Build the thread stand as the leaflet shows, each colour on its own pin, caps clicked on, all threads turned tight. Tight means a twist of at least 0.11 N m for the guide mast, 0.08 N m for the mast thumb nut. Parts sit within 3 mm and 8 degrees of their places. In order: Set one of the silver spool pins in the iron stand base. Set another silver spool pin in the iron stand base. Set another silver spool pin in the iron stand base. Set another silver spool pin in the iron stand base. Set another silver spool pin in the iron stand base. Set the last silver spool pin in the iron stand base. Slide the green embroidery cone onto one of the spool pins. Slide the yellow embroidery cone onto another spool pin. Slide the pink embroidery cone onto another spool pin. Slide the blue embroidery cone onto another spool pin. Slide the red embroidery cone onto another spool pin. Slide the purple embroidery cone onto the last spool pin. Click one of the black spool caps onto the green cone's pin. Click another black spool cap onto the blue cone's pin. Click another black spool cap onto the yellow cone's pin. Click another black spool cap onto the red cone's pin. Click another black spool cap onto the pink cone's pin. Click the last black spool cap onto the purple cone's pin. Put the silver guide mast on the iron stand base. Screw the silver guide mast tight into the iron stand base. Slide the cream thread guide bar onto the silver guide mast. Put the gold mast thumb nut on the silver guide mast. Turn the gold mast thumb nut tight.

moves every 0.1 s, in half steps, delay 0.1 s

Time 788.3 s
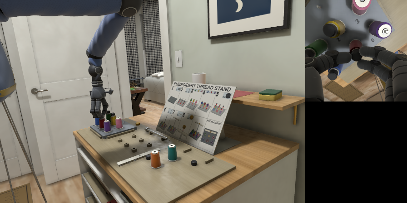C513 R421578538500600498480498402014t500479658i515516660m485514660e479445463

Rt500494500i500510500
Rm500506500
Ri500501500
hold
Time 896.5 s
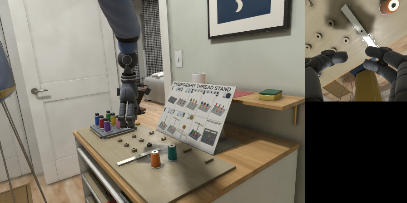C513 R474567454495600505490504401032t500472659i515527660m485527660e474434353

R503562475498442494500e500550496
R499568481498442494500e501560497
R500572485498444494500e505552507
R501566491498454494500e508536514
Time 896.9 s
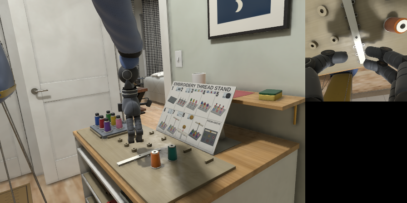C513 R476581448498600501532502405032t500472659i515527660m485527660e475443353

R499556496499466496500e506536509
R496536500499480498500
R496512500
hold
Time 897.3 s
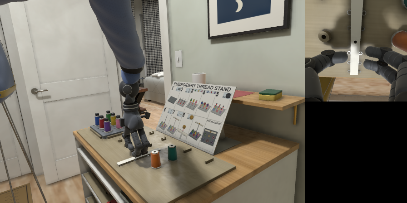C513 R476593447499600499555500417032t500472659i515527660m485527660e476449356

hold
hold
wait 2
R499496503
hold
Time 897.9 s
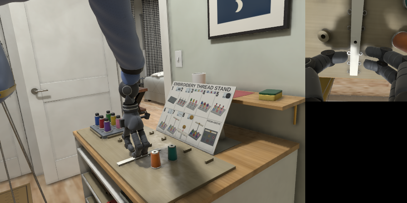C513 R476593447500600500556500417032t500472659i515527660m485527660e476450356

R497496503
hold
hold
R498500501
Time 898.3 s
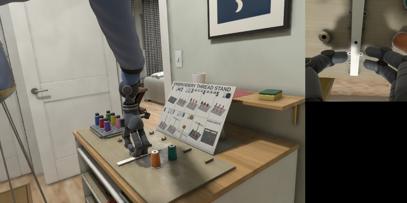C513 R476593447500600500556500417032t500472659i515527660m485527660e476449356

R500504500
R503506501
R501508502
R498508501
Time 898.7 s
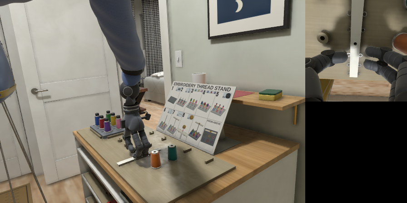C513 R477595447500600500556500417032t500472659i515527660m485527660e477450356

R498508501
R498508501
R496508501
R496510501
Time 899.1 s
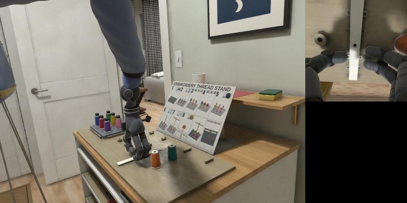C513 R477597447500600500556500417032t500472659i515527660m485527660e477451357

R498510501
R498508501
R498506501
R498506501
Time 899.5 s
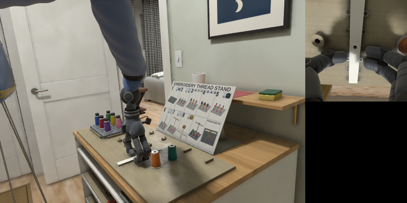C513 R477599447500600500556500417032t500472659i515527660m485527660e477453358

R497506499
R498496501
Ri500500501
hold
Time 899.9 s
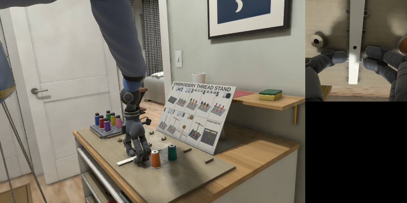C513 R477600447500600500556500417032t500472659i515527660m485526660e477454358

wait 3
R496496500t500504500i500496500m500495500
Rt500512500i500488500m500488500
R496496501i500488500
Rt500500499i500499499m500499499
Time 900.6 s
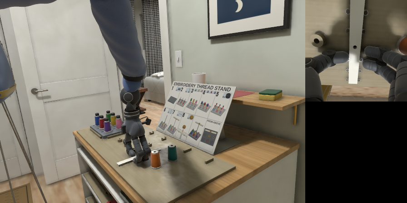C513 R477600447500600500556500417025t500476659i515523660m485522661e477453357

Rt500498498i500502498m500500498
Rt500501496i500500497m500498496
Rt500506497i500495498m500494497
hold
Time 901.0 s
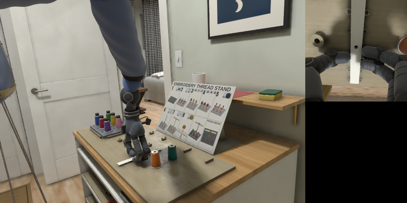C513 R477600447500600500556500417019t500478657i515520659m485519659e477453358

Rt500503500i500497500m500497500
Rt500501501i500500501m500499501
Rt500501500
R498496501
R496478501t500502500i500498500m500498500
